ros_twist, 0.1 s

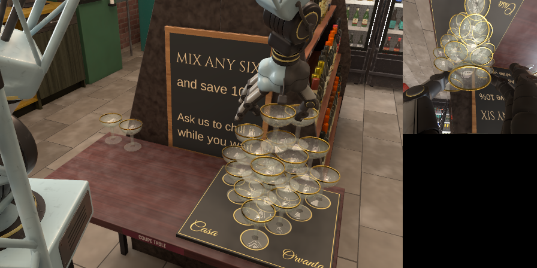R 471 -511 347, 40 -7 -91, 19 98 0, 80, tips 0 -53 176, 30 95 176, 0 50 178, -30 95 176. Base. Camera -348 -346 721, 88 3 -48, 4 -100 2

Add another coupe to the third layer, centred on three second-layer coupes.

twist: {linear: {x: 0.005, y: 0.001, z: -0.066}, angular: {x: 0.00, y: 0.00, z: 0.00}}
gripper: {position: 0.065}
thumb: {thumb_x: 0.000, thumb_y: 0.000, thumb_z: 0.000}
index: {index_x: 0.000, index_y: 0.000, index_z: 0.000}
middle: {middle_x: 0.000, middle_y: 0.000, middle_z: 0.000}
ring: {ring_x: 0.000, ring_y: 0.000, ring_z: 0.000}
cmd_vel: {linear: {x: 0.000, y: 0.000}, angular: {z: 0.00}}
